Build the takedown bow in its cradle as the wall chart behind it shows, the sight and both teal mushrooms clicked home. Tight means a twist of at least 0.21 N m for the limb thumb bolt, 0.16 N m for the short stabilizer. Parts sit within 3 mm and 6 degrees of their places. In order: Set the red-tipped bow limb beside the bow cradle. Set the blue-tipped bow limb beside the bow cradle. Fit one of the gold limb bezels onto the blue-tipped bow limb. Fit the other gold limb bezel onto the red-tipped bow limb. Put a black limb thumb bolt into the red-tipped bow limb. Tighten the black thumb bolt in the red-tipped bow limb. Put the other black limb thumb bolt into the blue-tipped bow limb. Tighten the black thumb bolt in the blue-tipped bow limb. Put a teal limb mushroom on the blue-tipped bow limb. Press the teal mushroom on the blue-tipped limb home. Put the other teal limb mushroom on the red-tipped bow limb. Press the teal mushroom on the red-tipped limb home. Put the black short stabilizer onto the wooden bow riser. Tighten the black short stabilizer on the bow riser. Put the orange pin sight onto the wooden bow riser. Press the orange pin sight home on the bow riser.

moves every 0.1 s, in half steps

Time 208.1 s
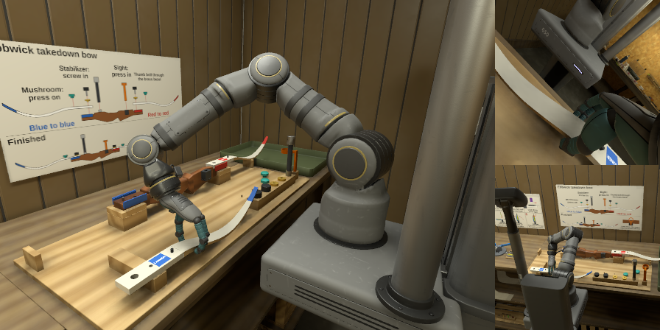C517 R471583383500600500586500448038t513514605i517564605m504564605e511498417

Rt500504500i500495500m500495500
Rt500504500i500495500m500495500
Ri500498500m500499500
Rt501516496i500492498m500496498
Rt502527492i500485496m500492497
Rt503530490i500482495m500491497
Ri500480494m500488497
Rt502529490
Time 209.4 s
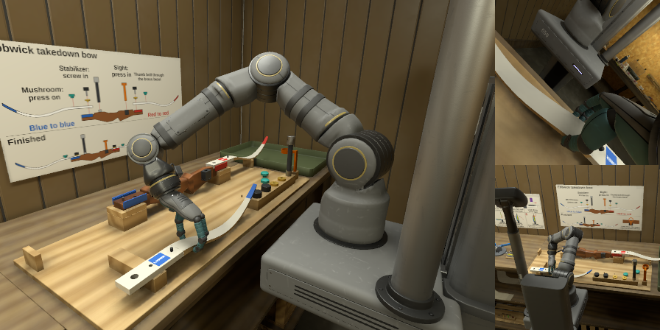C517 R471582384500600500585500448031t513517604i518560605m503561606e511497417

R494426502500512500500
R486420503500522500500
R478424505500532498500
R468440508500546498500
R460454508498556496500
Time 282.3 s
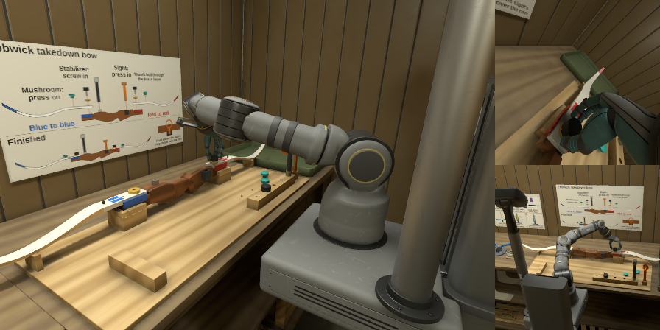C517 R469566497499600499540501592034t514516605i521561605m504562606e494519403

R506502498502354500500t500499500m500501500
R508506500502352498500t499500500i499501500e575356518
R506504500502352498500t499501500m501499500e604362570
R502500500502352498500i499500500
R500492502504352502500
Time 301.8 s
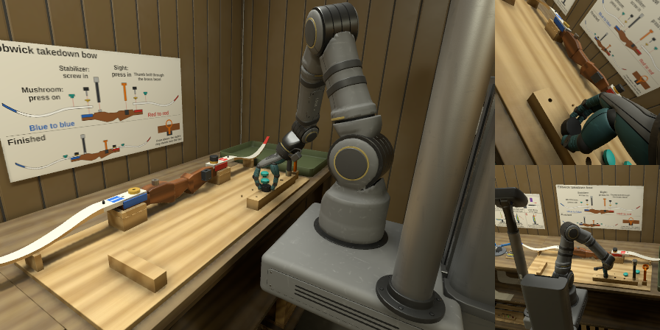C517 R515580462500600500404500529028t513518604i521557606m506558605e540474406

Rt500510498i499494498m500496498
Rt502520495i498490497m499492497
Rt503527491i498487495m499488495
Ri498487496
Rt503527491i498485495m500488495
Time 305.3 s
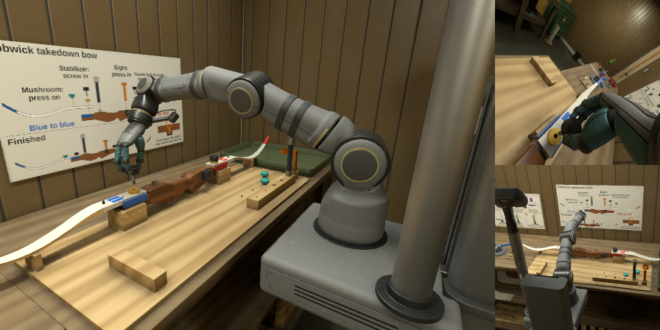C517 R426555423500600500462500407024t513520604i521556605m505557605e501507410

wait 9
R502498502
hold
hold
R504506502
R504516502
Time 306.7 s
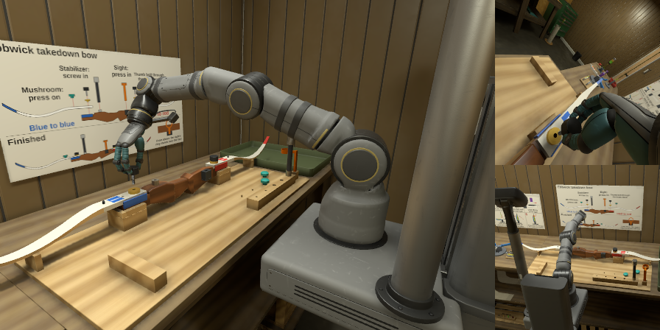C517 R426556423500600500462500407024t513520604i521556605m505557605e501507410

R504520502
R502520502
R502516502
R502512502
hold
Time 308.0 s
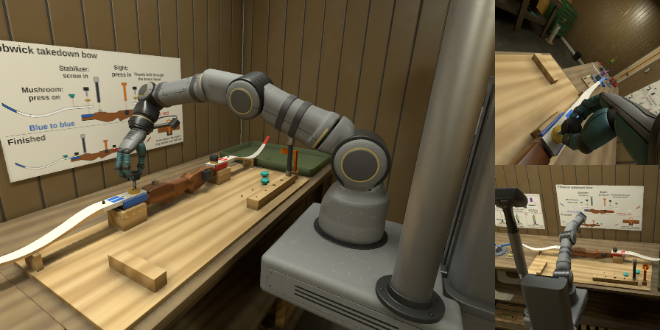C517 R427559424499600500462500407024t513520604i521556605m506557605e501507410

R500484500
R500484500
R502490500
hold
R502496502
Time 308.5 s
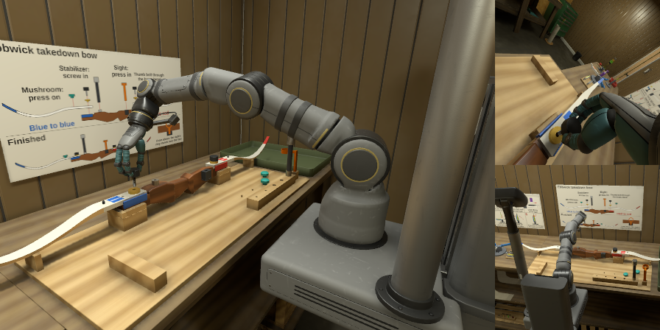C517 R426557424500600500462500407024t513520604i521556605m506557605e501507410

hold
hold
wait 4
R498504500
R498510500
R498514500
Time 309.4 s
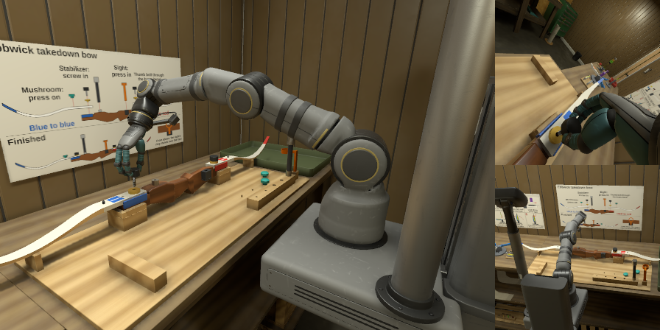C517 R426557424500600500462500407024t513520604i521556605m506557605e501507410

R498514500
R500510500
R500508500
hold
hold
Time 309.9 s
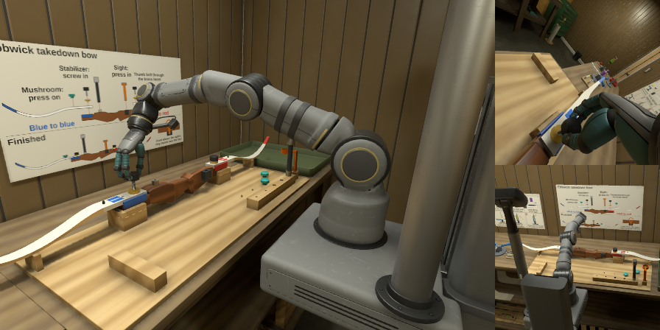C517 R426559423500600500462500407024t513520604i521556605m506557605e501508410

hold
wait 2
R502508502
R502518502
R502526502
R500528500
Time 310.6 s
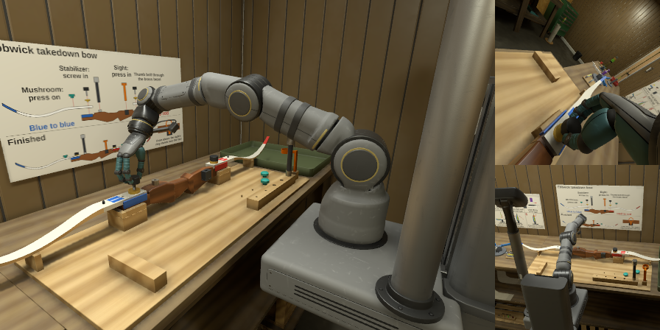C517 R426562424500600500462500407024t513520604i521556605m506557605e501508410

R500522500
R500516500500504498500
R502508502500524500500
R500506500500552500500e520438467
R500498500500588500500
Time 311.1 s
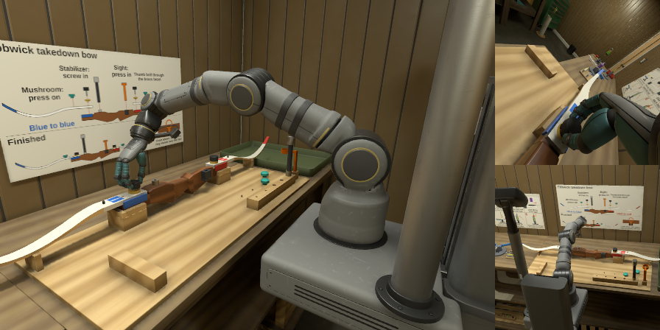C517 R426565424500600500449500414024t513520604i521556605m506557605e501505409

R500498500500616500500
R502500500500636500500
R502500500500644500500e553416411
R502500500500646500500
R504502500500646500500
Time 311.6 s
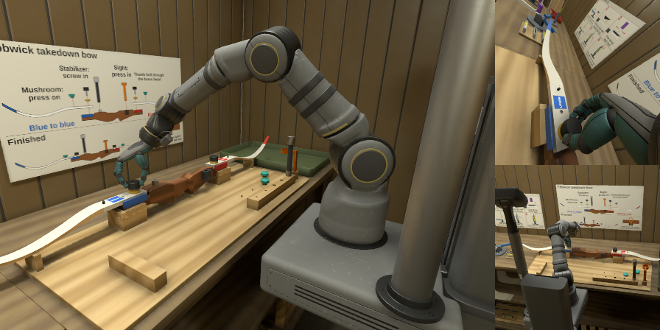C517 R426565424501600500401501490024t512520604i521556605m506557605e511487393

R504504500500646500500
R502504502500646500500e475554332
R500502502502646500500
R500498500504646500500t505525491i496483495m499487496
R498496500504646500500
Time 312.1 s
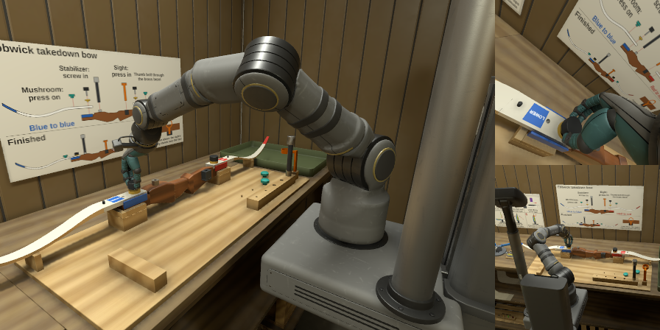C517 R426565424501600498438502578024t514521604i521557605m506558605e507497364

R498498500504648500500
R500498500504648500500
R500500500504644498500t503520493i498488496m500491497
R500500500502628498500t501507498i500496499m500497499
R502500500502600498500t501500500i500501500m500501500
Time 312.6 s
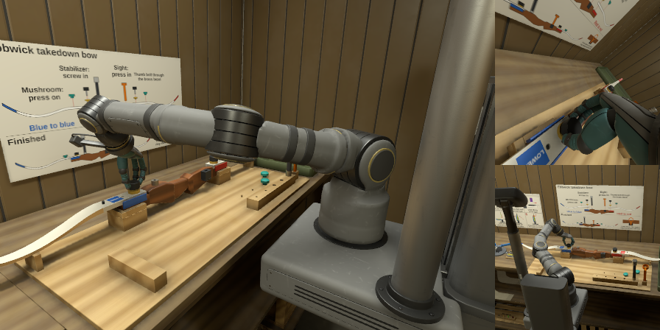C517 R425565424499600499529501596026t513519604i520557606m505558605e495520367

R504500500500542498500t501499500i500501500m500501500
R504500500500482498500t501499500i500502500m500501500e507498472
R502498500500424500500t501498500i500502500m500502500
R502498500500386500500t501496500i500504500m500504500
R504498500500364500500i499504500m500504500
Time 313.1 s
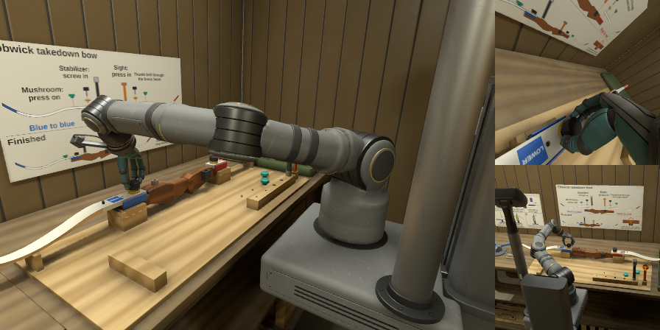C517 R425565423500600499503501600033t514516604i520561606m505562605e496519364

R506498502502356500500t500498500e567394445
R506500502502354500500t499500500i500501500m500499500
R506502504502356500500t499501500i500499500m500499500
R504504504502356500500
R502498502502354502500
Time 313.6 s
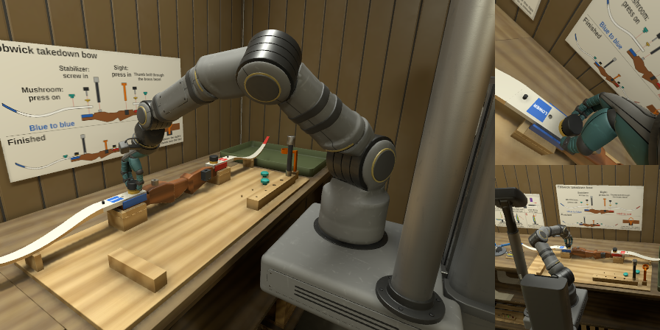C517 R427567424502600499417503556035t513515604i520563606m505562605e508494367

R500490500502354504500e535428668
R498484500500352506500t499501500e514474647
R496486502500352506500i501498499
R496490502498352504500
R500496504498352502500
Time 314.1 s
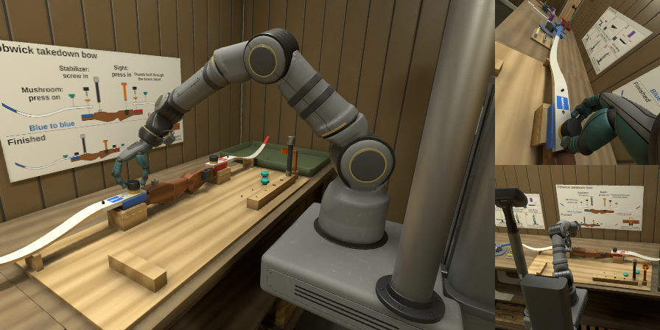C517 R426565423500600501408501460033t513516604i520561605m505563606e510487395

R502498504498356500500t500502500i500497500m500497499
R506500506498374500500t500504500i499496500m500494499
R506500506498398500500t500499500i499496500m500495500
R506502504498436500500i500496500m500496500
R506502504498466498500i500498500m500501500
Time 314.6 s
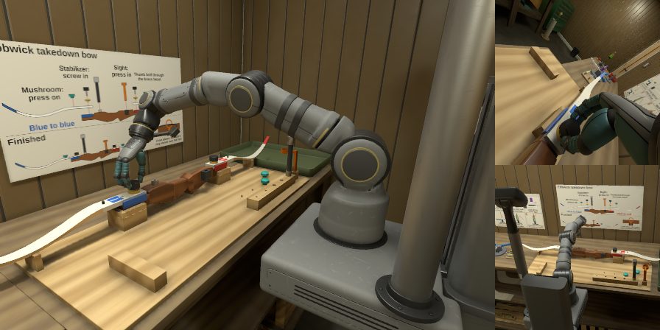C517 R426565423499600500460500408029t513516604i520558605m505558605e501506409

Rt500510498i500497499m500496498
Rt501521495i499492498m500492497
Rt502527491i498488496m500488495
R502500502t502524492m500487495
Ri498487496m500486495
hold
Rt502524492
R502500502500514500500
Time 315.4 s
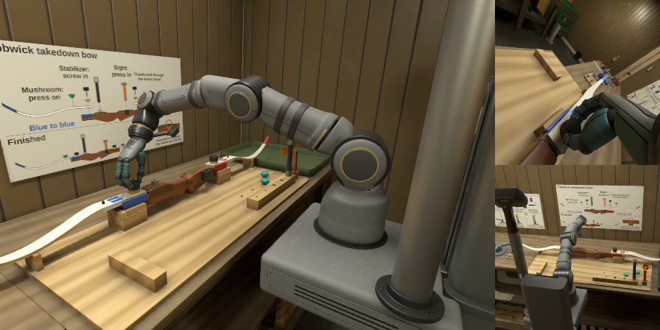C517 R426565423500600500463500407024t513521604i520557605m505558605e500509410

R502500502500536500500
R502500502500570500500e530418456
R500500500500604500500
R500500500500628500500
R502500502500640500500
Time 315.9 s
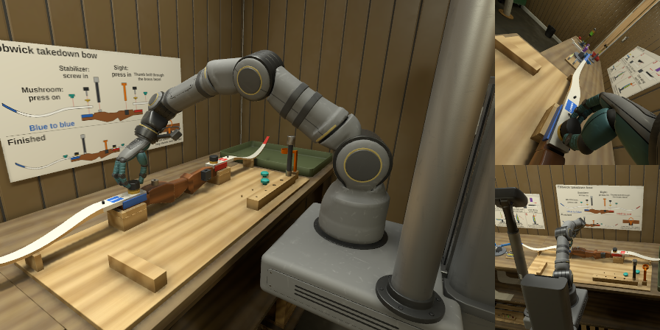C517 R426565423500600500423500436024t512520604i520556605m506558605e506494402

R502500502500644500500
R504502502500646498500e534454396
R504504502500646498500
R504506504502646498500
R502504504502644500500
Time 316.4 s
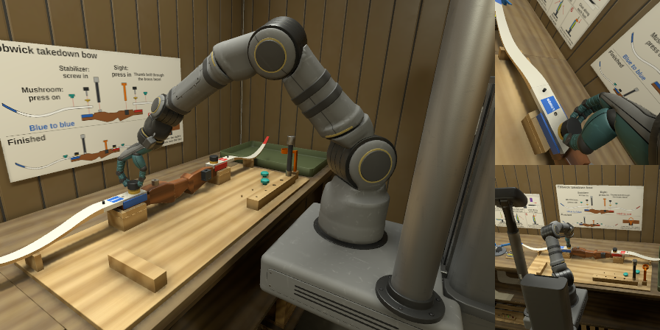C517 R426565423501600498405502531024t512521604i520557605m506558605e512486381

R502500504504644500500e453624329
R500500502504644500500
R500498502504646498500
R500500502504646498500
R500500502504648498500
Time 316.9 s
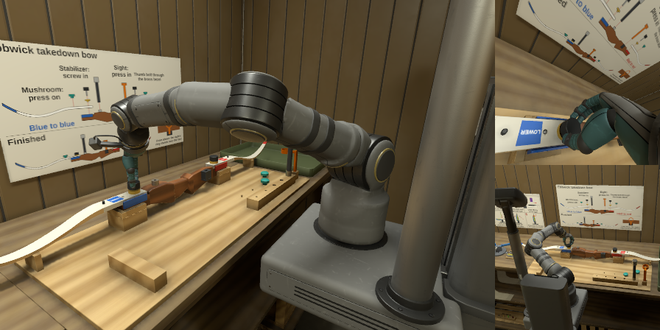C517 R426565424500600498474502597024t513520604i520556605m506558605e501511358

R502502500504636498500t502513497i499494499m499493498
R504502500502616498500t501500500i500501500m500499500
Rt501499500i500501500m500501500
R504502500500512498500t501499500i500502500m501501500
R504500500500452498500t501498500i500502500m500502500e522486431
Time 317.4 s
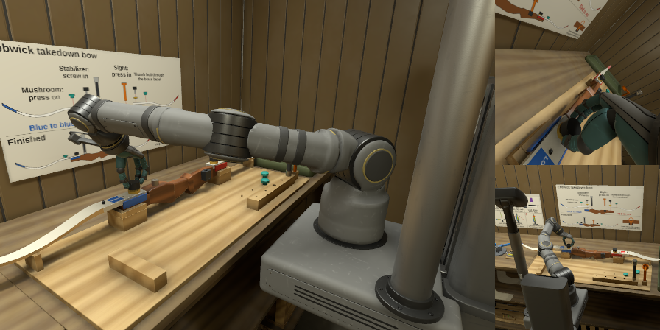C517 R426565424499600500541500591028t512518604i520558605m506560605e492522375

R502500500500402500500t501498500i500503500m500502500
R504498500500374500500t501498500m500502500
R504498502500358500500m500502499
R506500502502354500500t500499500i500499500m500501500
R506504502502354500500i499500500m500499500
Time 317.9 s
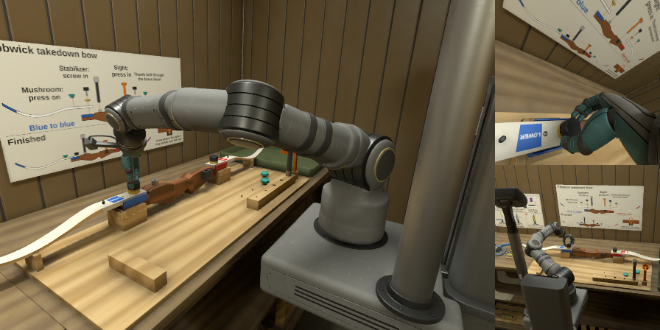C517 R426565424500600498463502593033t514516604i520561605m506563605e503508358

R506504502502356500500i500501500m500499500e557354605
R504502502502356500500t499500500i500501500
R500496500502354502500
R498488500502354504500e526454660
R496486500500352506500e503496634
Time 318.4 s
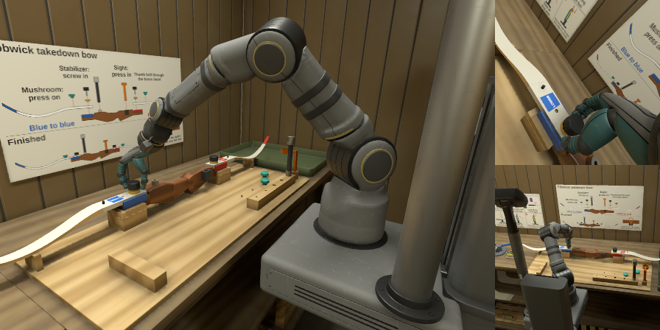C517 R427567424503600500402503520034t513516604i520563605m506562605e512485384

R496488502498352506500e478532609
R498494502498352504500
R500496504496352502500
R504500504498364500500t500504500i500495500m500496500
R506502506498384500500t500500501
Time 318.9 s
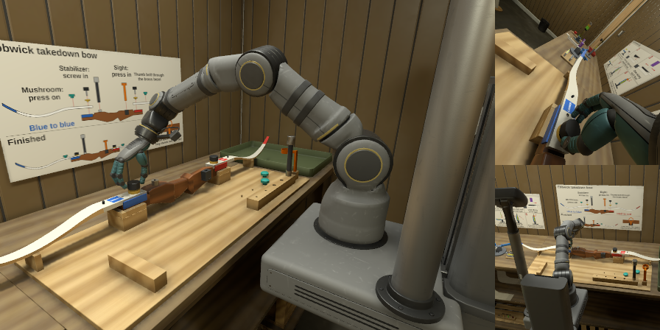C517 R426565423500600501425501434034t513516604i520562605m506562605e505496404

R506502506498416500500i500495500m500496500
R506502504498452498500t500499500i500495500m500496500
Ri500501500m500498500
R504502502500494498500t500512498i499496499m499496499
Rt501522495i499491497m499492497
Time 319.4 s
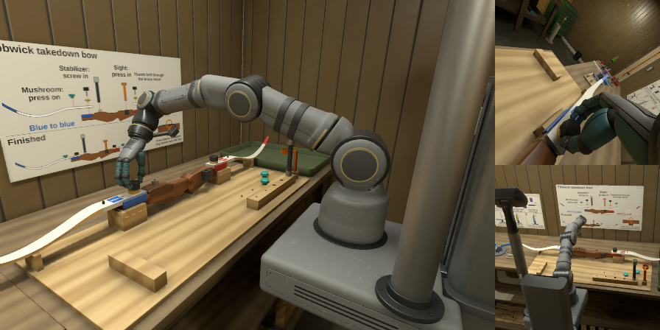C517 R426565423500600500463500407028t513517604i520557605m505557605e500509410

Rt502528491i498487496m499488495
Rt502519495i499490498m500491497
R502500502500504500500t501517495i499491498
R502500502500526500500
R502500502500552500500t502520494i498490497m500490496
R502500500500588500500t502522493i498488496m500489495e539404448
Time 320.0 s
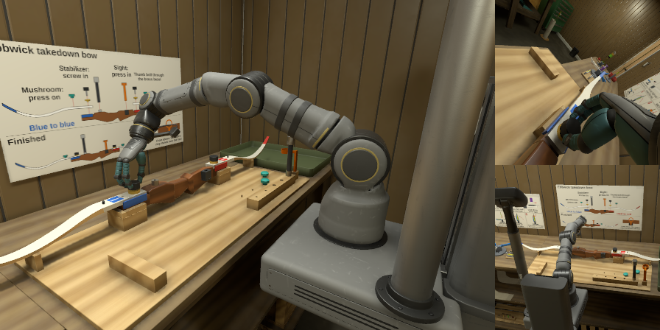C517 R426565423500600500453500412025t512520604i520557605m505557605e502504409

R500500500500616500500t503525492i498487496m500487495
R502500502500636500500t503522493i498489496m500489496
R502500502500644500500t502519494i498491497m500491497
R504502502500646500500t503522493i498490497m499490496
R504504502500646498500t503524492i498488496m499488495e522470387
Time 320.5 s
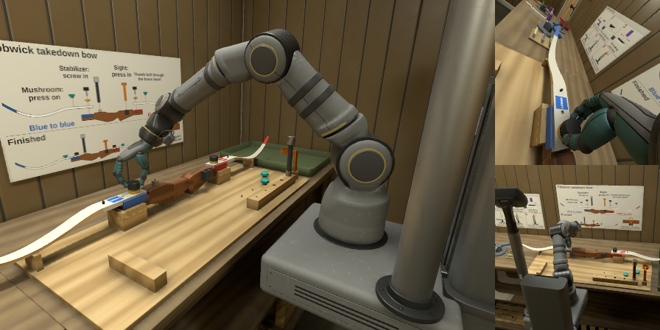C517 R426565423501600500402501480024t512520604i520557605m505557605e512486394

R504504502500646498500t503525492i498487496
R502504502500644500500t503524492m500487495
R502502502502644500500i498486496
R500500502504646500500e448640341
R500498500504646500500
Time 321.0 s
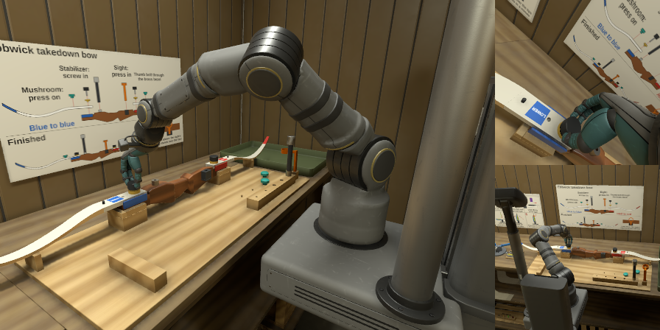C517 R426565424500600498431502572024t514521604i520557605m505557604e507496365

R498498500504646498500
R500500500504646498500
R500500500504644498500t500518494i499490497m500491497
R502502500504626498500t501506499i500497499m500497499
R502502500502598498500t501500500i500501500m500500499
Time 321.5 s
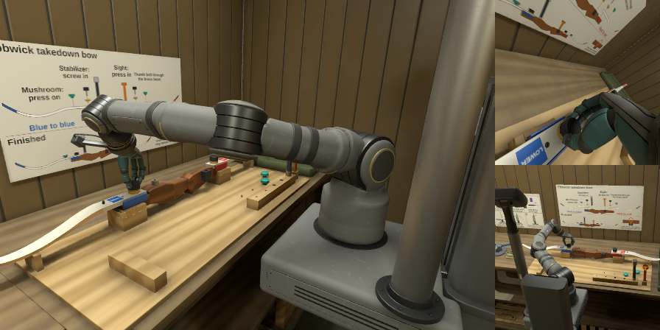C517 R425565424499600500522501597025t512520604i521557605m505558605e495520367

R504500500500540498500t502499500i500502500m500501500
R504500500498482498500t502498500i499502500m500501500e507498474
R504500500498424498500t502498500i500502500m500502500
R502498500500386500500t502497500i500503500m500503500
R504498500500366500500t501498500
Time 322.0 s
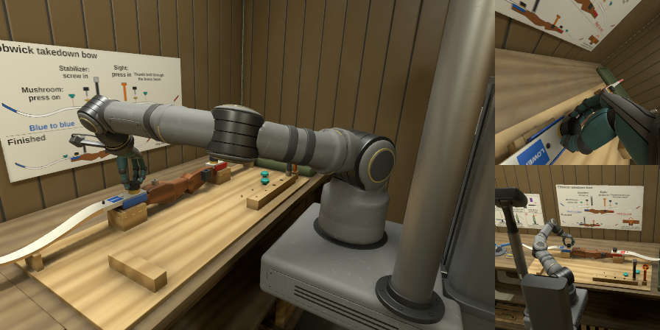C517 R425565424500600499512501599032t514517604i520561605m505561605e496519364

R506500502502356500500
R506502502502354500500t499499500m500499500
R506506502502354500500t499500500m500499500e558354575
R504504502502354500500
R502500500502354502500t499501500
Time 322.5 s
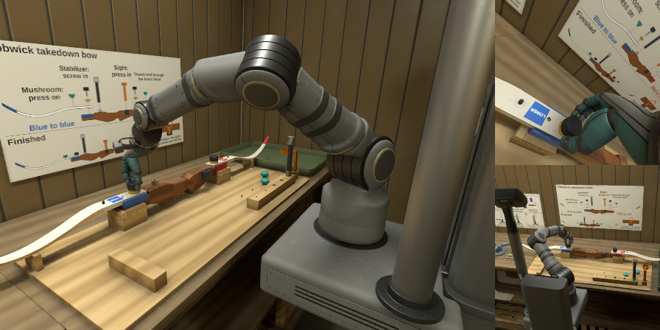C517 R427567424502600498423502564034t514516604i521562605m505562605e508493367

R498490500502354504500e535430670
R496486500500354506500i499499500e514476647
R496486500500354506500
R498490502498352504500
R500496504498352502500
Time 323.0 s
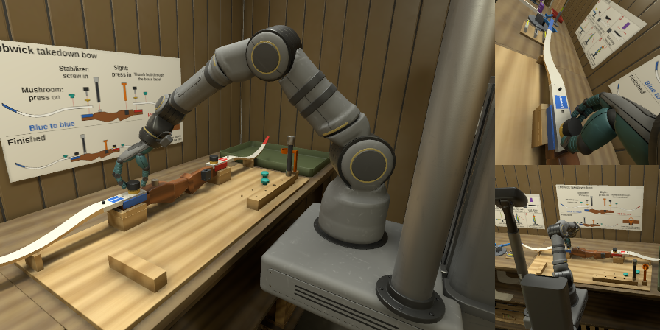C517 R426565423501600501405501470033t513516604i520562605m505562605e511487395

R502498506498356500500t500502500i500498500m500498500
R504502506498374500500t500505500i500495500m500496500
R506502506498398500500t499500500m500496500
R506502504498434498500i500495500m500496500
R506502502498466498500i500495500m500496500
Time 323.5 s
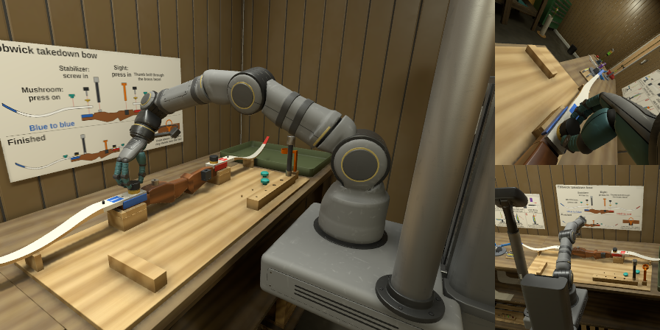C517 R426565423499600501458500409029t513517605i520558605m505558605e501506410

R504502502t500507499i500497499m500498499
Rt501517496i499493498m500494498
Rt502526492i499489496m500490496
Rt502526491i498488496m500488495
R502500502500514500500t503526492i498486496m499487495
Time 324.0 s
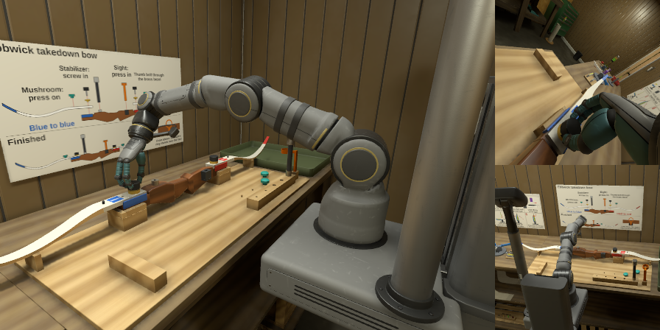C517 R426565424500600500463500407024t513520604i520556605m505557605e500509411

R502500502500536500500
R502500500500570500500e530418458
R500500500500604500500m500487495
R500500500500628500500
R502500502500640500500
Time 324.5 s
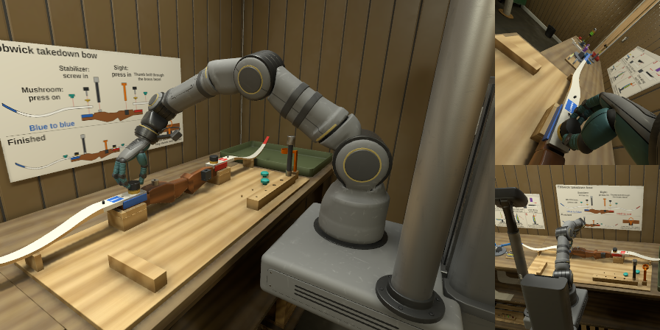C517 R426565423500600500423500436024t513520604i520556605m504556605e507494403

R504502502500644500500
R504502502500646498500e532454396
R504504502500646498500
R504506502500646498500
R502504502502644500500
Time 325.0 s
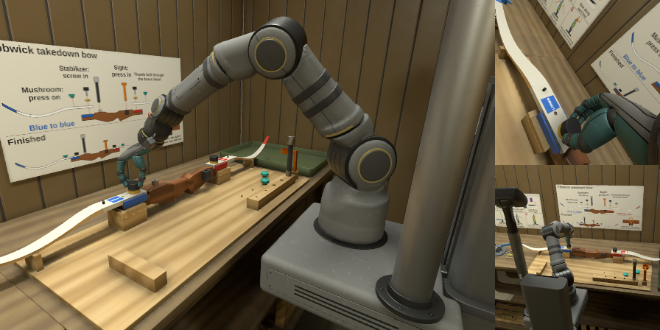C517 R426565423501600499405502530024t513521604i520557605m504557605e512485382

R502502502502644500500
R500500500504646500500e445652361
R500500500504646500500t500525491i498485495
R500500500504646498500
R500500500504646498500
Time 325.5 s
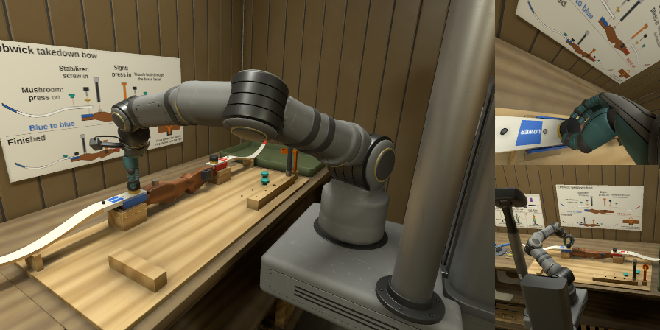C517 R426565424499600498474502597024t513520604i520556605m504557605e502510358

R500500500504636498500t501513497i499493498m500494498
R502502500502618498500t502500500i500501500m500499500
R504502500502572498500t502499500m500500499
R504502500500512498500t503498500i500502500m500501500
R502500500500450498500i500502500m500501500e522482431
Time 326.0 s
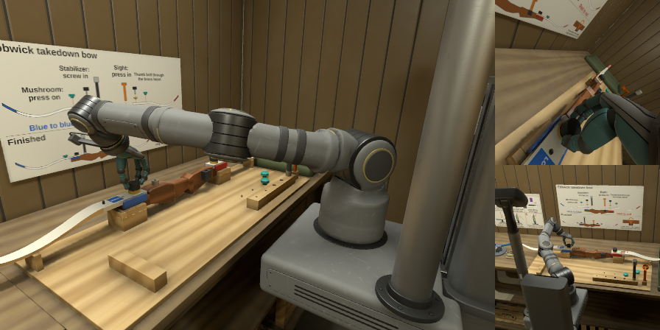C517 R426565424500600500542500591028t512518604i520558605m504559605e492522375

R502498500498402500500t502498500i500503500m500502500
R502498500500372500500t500497500i500503500m500503500
R504498502500358500500e566406423
R506502502502354500500
R506502504502354500500t499500500m501500500
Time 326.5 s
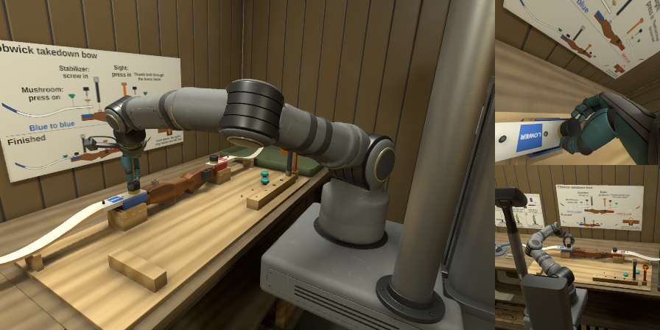C517 R426565424500600498463502593035t514515604i520562605m504562605e503508358

R506504502502356500500t499501500
R504502500502356502500
R500496500502354502500
R496488500502354504500e527454664
R496484500500352506500e503498634
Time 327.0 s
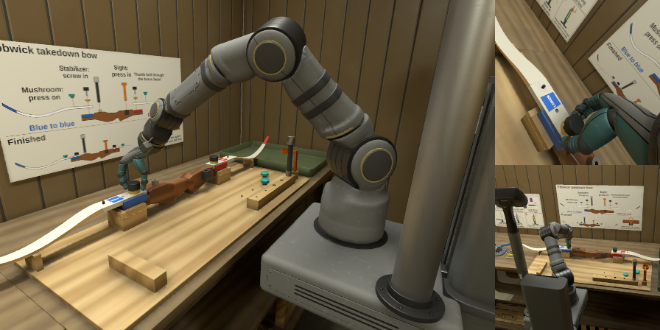C517 R427567424502600500402502520034t513516604i520563605m505562605e512485385

R496486502498352506500
R498492502496352504500
R500496504498352502500
R504500504498364500500t500505500i500495500m500495500
R506502504498384500500t500501500
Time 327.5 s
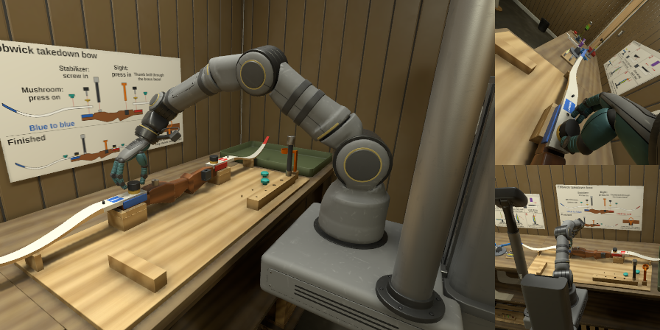C517 R426565423500600501431501427033t513516605i520561605m505561605e505496404

R506502504498416498500t499500500i500495500m500495500
R506502504498452498500i500495500m500495500
R504502504498478498500i500497500m500501500
Rt500511498i499495499m500496499
Rt501521495i498491497m500492497
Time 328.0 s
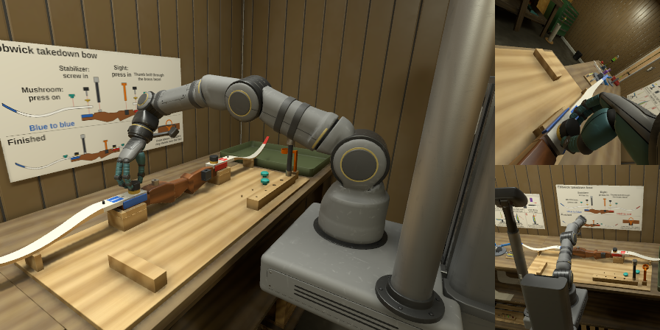C517 R426565423500600500463500407027t513517604i520557606m505557605e501509411

Rt502527491i498487495m499487494
R504502502500504500500
R502500502500526500500t503526491i498485495m500486494
R502500500500552500500t503525492m500486495
R500500500500588500500e539404448
